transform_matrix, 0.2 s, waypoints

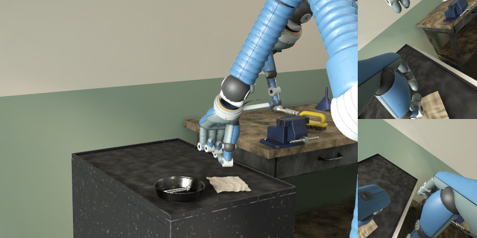R 655 67 267, 0 0 -100, 100 0 0, 154, tips 26 -17 196, 37 167 199, 7 168 200, -22 168 194. L 656 202 52, 2 0 -100, -96 26 -2, 0, tips 29 -56 176, 32 -95 179, 11 -70 119, -18 -64 107. Camera -812 1315 618, 82 -53 -22, -54 -84 2
right matrix: 0.000 1.000 -0.002 0.655 1.000 0.000 -0.002 0.067 -0.002 -0.002 -1.000 0.267; gripper: 0.154; thumb: 0.026 -0.017 0.196; index: 0.037 0.167 0.199; middle: 0.007 0.168 0.200; ring: -0.022 0.168 0.194
left matrix: -0.262 -0.965 0.025 0.656 -0.965 0.263 0.001 0.202 -0.008 -0.023 -1.000 0.052; gripper: 0.000; thumb: 0.029 -0.056 0.176; index: 0.032 -0.095 0.179; middle: 0.011 -0.070 0.119; ring: -0.018 -0.064 0.107

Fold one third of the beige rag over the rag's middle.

right matrix: 0.000 1.000 -0.002 0.654 1.000 0.000 -0.002 0.067 -0.002 -0.002 -1.000 0.268
left matrix: -0.273 -0.961 0.037 0.656 -0.962 0.273 -0.007 0.200 -0.003 -0.038 -0.999 0.050; gripper: 0.001; thumb: 0.029 -0.057 0.176; middle: 0.011 -0.069 0.119
